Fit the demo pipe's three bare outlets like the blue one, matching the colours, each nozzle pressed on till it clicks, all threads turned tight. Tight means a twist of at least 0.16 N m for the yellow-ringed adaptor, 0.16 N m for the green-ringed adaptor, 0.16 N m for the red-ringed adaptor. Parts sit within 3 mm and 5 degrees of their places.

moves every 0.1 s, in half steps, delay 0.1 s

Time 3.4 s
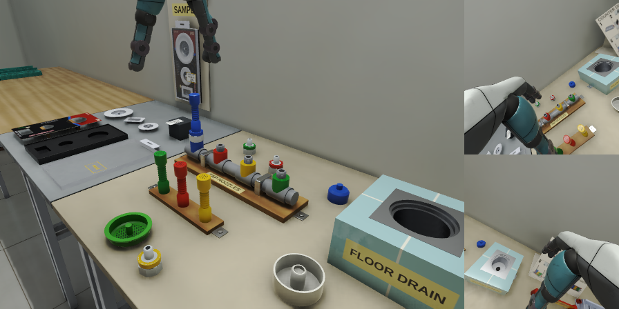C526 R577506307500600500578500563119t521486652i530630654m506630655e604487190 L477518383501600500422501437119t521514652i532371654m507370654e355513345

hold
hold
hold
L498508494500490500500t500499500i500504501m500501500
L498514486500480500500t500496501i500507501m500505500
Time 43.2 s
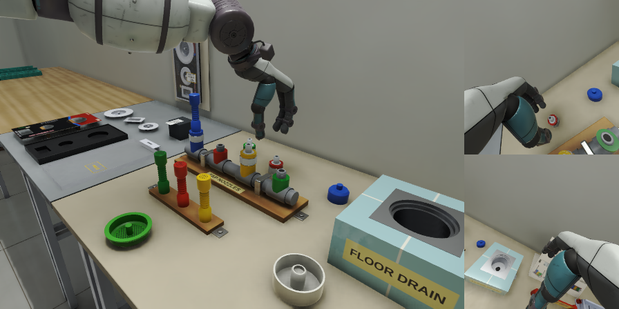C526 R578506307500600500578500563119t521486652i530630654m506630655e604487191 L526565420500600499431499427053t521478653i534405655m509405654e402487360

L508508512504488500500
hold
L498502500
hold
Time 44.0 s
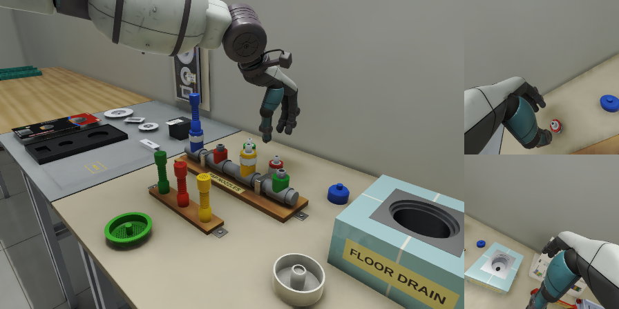C526 R577506307500600500578500563119t521486652i530630654m506630655e604487190 L527567421500600501435500424054t521479653i534405655m509405654e405486360

L510572502
L508570502t500499500i500501500m500501500
L504562502
L500550500t500497500i500503500m500502500
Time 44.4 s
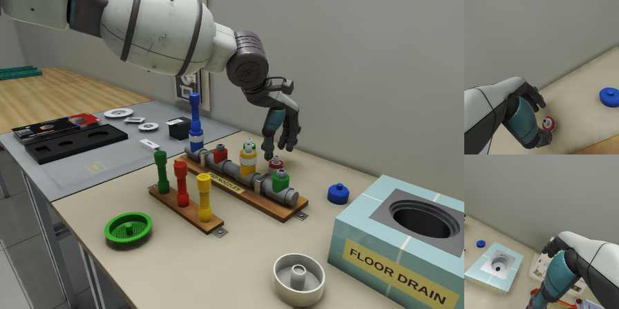C526 R578506307500600500578500563119t521486652i530630654m506630655e604487190 L529581422500600500435500424053t521479653i534405655m509405654e410489362

L498536500t500494500i500506500m500505500
L500528498t500491500i500509500m500508500
L500518500t500489500i500510500m500510500
L500512500t500489500i500511500m500511500
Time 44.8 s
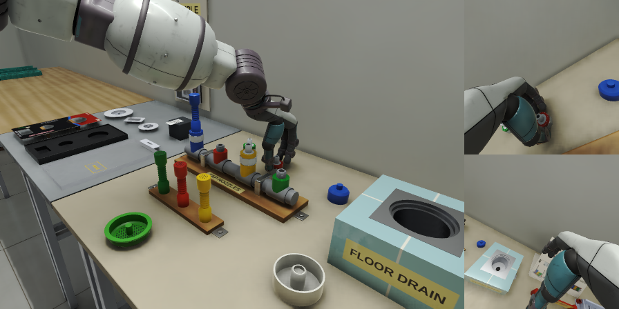C526 R577506307500600500578500563119t521486652i530630654m506630655e604487190 L529587421500600500435500424033t521468654i534416655m509415655e411491363

Lt500489500i500511500m500511500
Lt500500499i499502500m500501500
Lt501491497i499504498m499504498
Lt502480494i498508497m499508496
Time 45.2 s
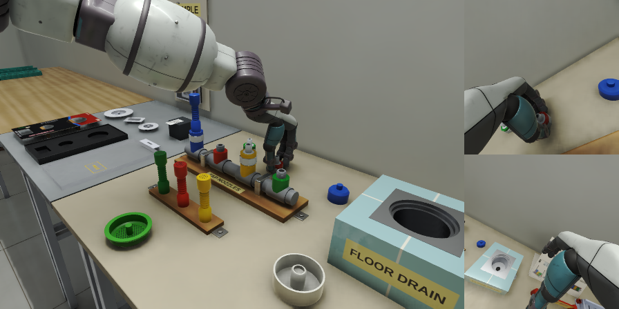C526 R577506307500600500578500563119t521486652i530630654m506630655e604487190 L529587421500600500435500424029t521468654i534419655m509418655e411491363

Lt503473492i498512496m499511495
hold
L500498500500498500500t503474492i498514496m499512495
L500482500500490500500
L500460500500480500500
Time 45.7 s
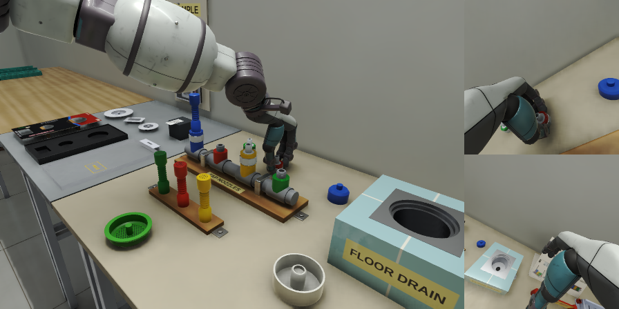C526 R577506307500600500578500563119t521486652i530630654m506630655e604487190 L528587421500600500437500422027t521466653i534420655m508418654e411490363

L500432500500470500500
L498414498500462500500
L492406496500458500500
L482408497502458502500
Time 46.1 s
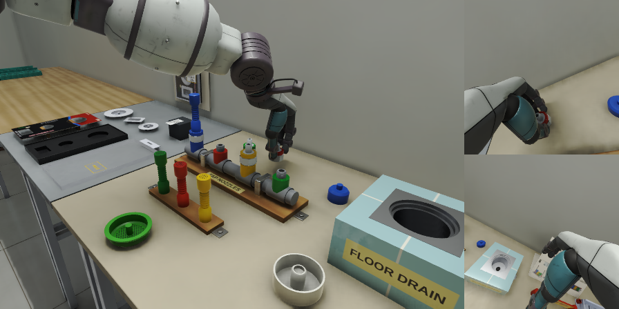C526 R577506307500600500578500563119t521486652i530630654m506630655e604487190 L528574421501600500454500411027t521466653i534420655m508418654e412482359

L466416495502458502500
L452424494500458502500
L434438490500458500500
L422454489500458502500
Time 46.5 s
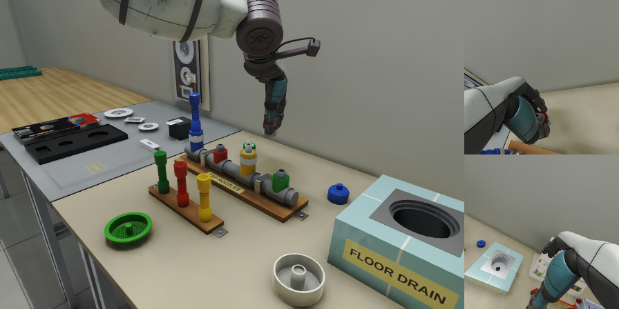C526 R578506307500600500578500563119t521486652i530630654m506630655e604487190 L521558420501600500481500402027t521466653i534420655m508418654e408474354

L412472487500458502500
L412482487500458502500
L418490489500458502500
L430494490498458502500t502474492m500512496
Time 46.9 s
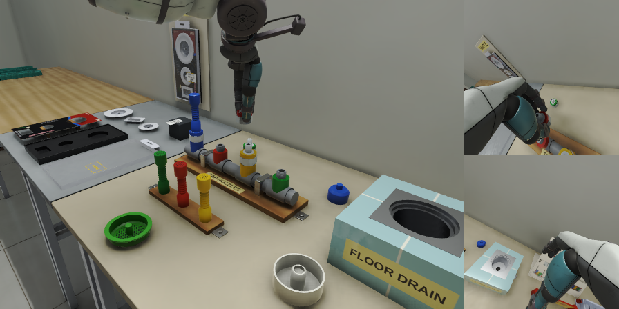C526 R577506307500600500578500563119t521486652i530630654m506630655e604487190 L504552418501600501510501400027t521466653i534420655m508418654e399471350

L446498492498464502500
L464498495498472502500
L480498499500484502500
hold
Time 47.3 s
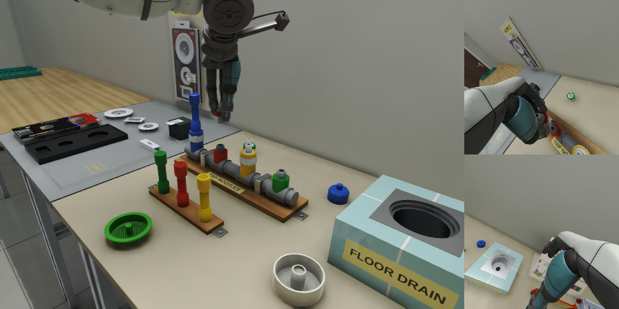C526 R577506307500600500578500563119t521486652i530630654m506630655e604487190 L494552416501600500532500405027t521466653i534420655m509418654e397470348

hold
L500502500500500502500
hold
L500514500
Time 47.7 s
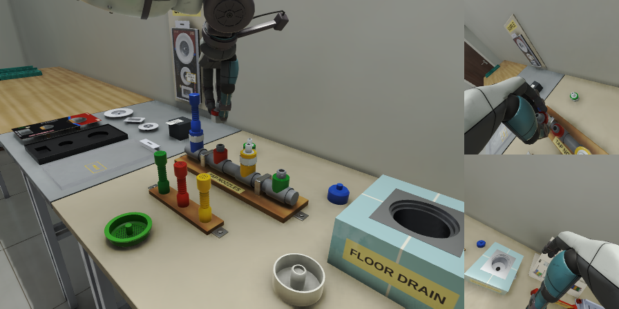C526 R577506307500600500578500563119t521486652i530630654m506630655e604487190 L494552416500600501533501406027t521466653i534420655m509418654e398469348

L500534500
L500552500
L500558500
L500552500
